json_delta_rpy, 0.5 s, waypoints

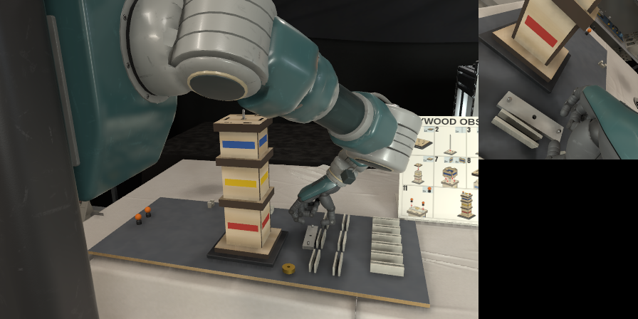R 591 -179 31, 0 0 -100, -5 100 0, 23, tips 16 20 107, 17 73 107, 6 44 75, -10 40 66, -22 39 59. Base. Camera -337 -324 498, 90 33 -29, 33 -94 -5

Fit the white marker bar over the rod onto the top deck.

{"arm": {"position": {"x": 0.9, "y": 1.4, "z": -20.3}, "rotation": {"roll": 0.0, "pitch": -0.1, "yaw": 0.1}, "thumb": {"thumb_x": 0.1, "thumb_y": 0.1, "thumb_z": -0.1}, "index": {"index_x": 0.0, "index_y": 0.5, "index_z": -0.2}, "middle": {"middle_x": 0.0, "middle_y": 0.0, "middle_z": 0.1}, "ring": {"ring_x": -0.1, "ring_y": -0.2, "ring_z": -0.3}, "little": {"little_x": 0.0, "little_y": -0.1, "little_z": 0.7}}, "base": {"forward": 0.0, "left": -0.1, "turn_left": 0.0}}
